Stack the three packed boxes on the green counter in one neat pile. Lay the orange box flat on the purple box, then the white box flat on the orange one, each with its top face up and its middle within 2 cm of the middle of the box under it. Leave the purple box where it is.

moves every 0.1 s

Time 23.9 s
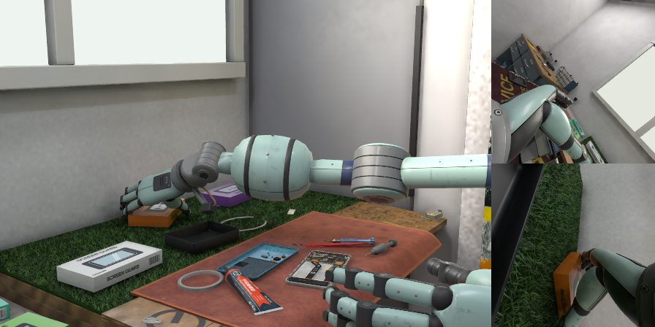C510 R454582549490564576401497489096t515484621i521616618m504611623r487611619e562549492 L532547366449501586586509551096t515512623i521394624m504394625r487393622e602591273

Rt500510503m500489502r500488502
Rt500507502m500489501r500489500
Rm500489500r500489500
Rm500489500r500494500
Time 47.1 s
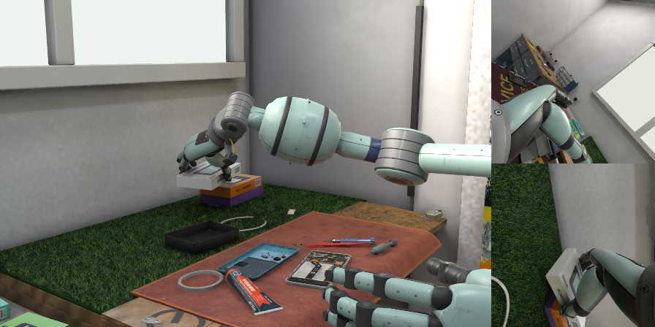C510 R483562560520573565406497533082t515509625i520610622m504601625r488597622e577544508 L532547367449501586586509551096t515512623i521394624m504394625r487393622e602591273

R522498545
R520498541500502500500
R517498536499502500500
R515499530
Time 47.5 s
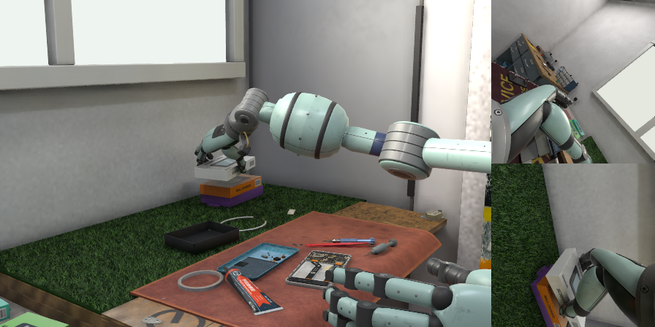C510 R491562578523574563407497536082t515509625i520610622m504601625r488597622e579541509 L532547367449501586586509551096t515512623i521394624m504394625r487393622e602591273

R513499523500501501500
R512499518
R508499510500501500500
R505499502
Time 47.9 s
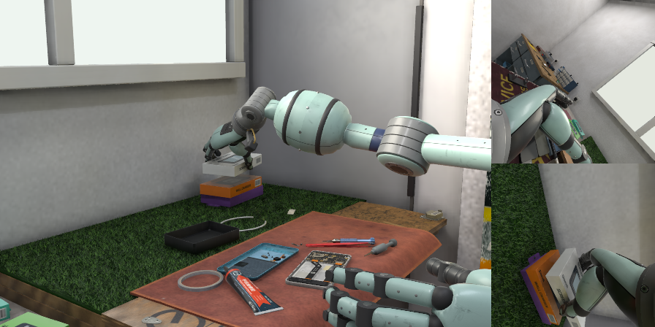C510 R495562586523574563407497538082t515509625i520610622m504601625r488597622e578539509 L532547367449501586586509551096t515512623i521394624m504394625r487393622e602591273

hold
hold
R502505499500502500500
R501511499500503500500
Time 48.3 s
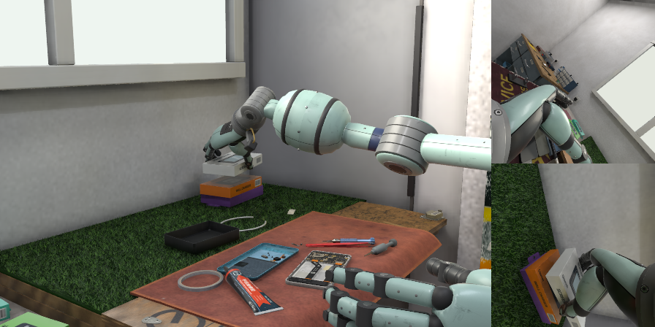C510 R495563587524574563408497539082t515509625i520610622m504601625r488597622e577539508 L532547367449501586586509551096t515512623i521394624m504394625r487393622e602591273

R500514498500503500500m501481500
R502514499501503500500
R503512498
R504509498500500501500t500520498i500496501m501486501
